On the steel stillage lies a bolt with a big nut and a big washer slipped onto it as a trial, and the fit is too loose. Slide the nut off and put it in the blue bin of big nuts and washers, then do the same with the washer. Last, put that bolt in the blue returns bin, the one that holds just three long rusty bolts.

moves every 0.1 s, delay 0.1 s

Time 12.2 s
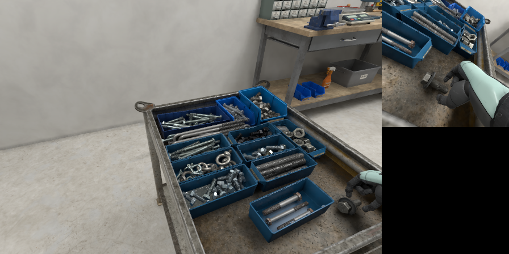C536 R625641345484599494463500593021t515521625i515571625m506543574r490540566l479539560e673506290

R500502500t500505500i500495500
Rt500505500i500495500
Rt500505500i501495500
Rt500505500i501495500
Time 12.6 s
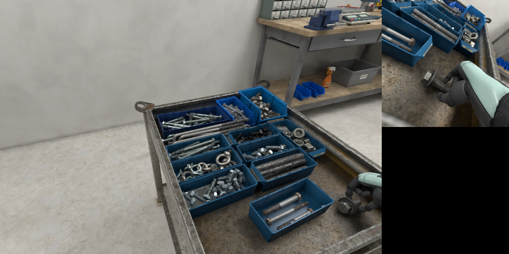C536 R625643345484599494463500593013t515526625i515565625m506543574r490540566l479539560e672507290

Rt500505500i501495500
Rt499505500i500495500
Rt500504499i500496499
Rt501510497i502489496m500500497r500500498l500500498
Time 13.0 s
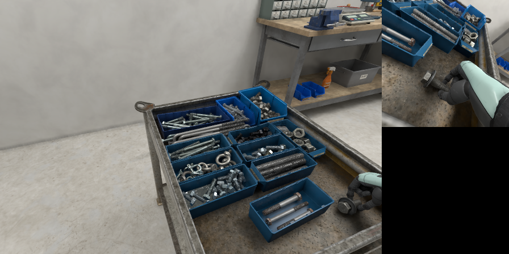C536 R625643345484599494463500593007t515530625i516561626m506543575r490540566l479539560e672507290

Rt502517494i503483493r500500497
Rt502519494i503482493m500500497l501500497
Rt502519493i503482493m500500497r500500497
Rm500500497r500500497l501501497
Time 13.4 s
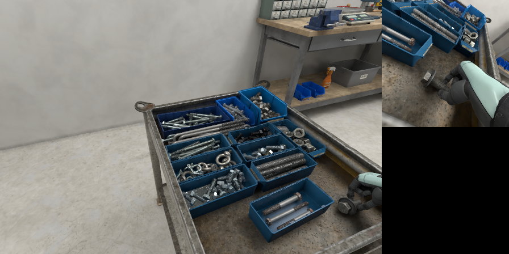C536 R625643345484599494463500593005t516531624i516560625m507544572r490540563l479539557e672507290

Rt501519494m500500497
Rm500500497r500500497l500500498
R499495499m500500497l500500498
R498487499m500500497r500501497l500500498
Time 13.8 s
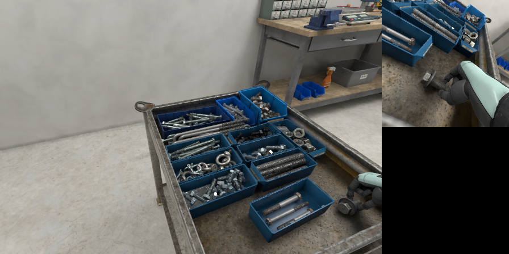C536 R625643345484599494463500593005t515532624i517560625m507544568r490540560l479540555e672507290

R496477498
R495469498t502519494m500500497r500501498l500501498
R494468498500500499500
R493470499502500495500t504519494m500501498r500501499
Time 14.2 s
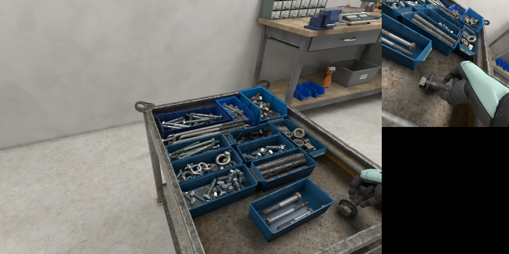C536 R624637344484599494463500593005t514532624i517560625m507544565r490541557l479540552e672503287

R491478500503500490500
R490486501505500485500
R489493502507500482500t505519494r499501499l500501499
R489496502508500480500
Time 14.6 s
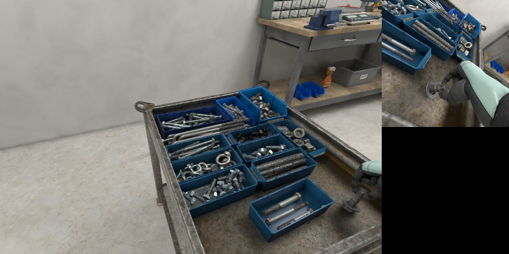C536 R622629344493600497463501593006t514532624i517560625m507545563r490542556l478541551e661496278

R488497503509500479500
R488497503509500479500
R488497503509500479500
R488497503509500479500
